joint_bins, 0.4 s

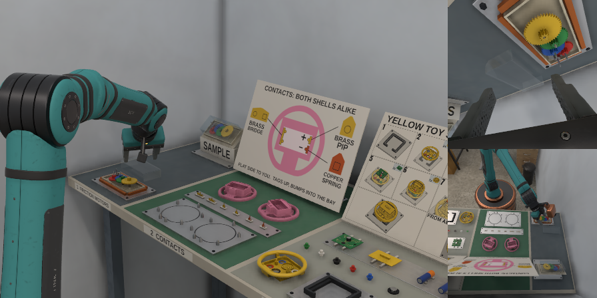R joints -43 9 102 31 38 -50, 594 592 890, 19 61 -77, -96 29 0, 73. Camera -146 -917 1513, 53 78 -34, 83 -56 1

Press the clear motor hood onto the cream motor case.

140 147 105 153 169 62 169
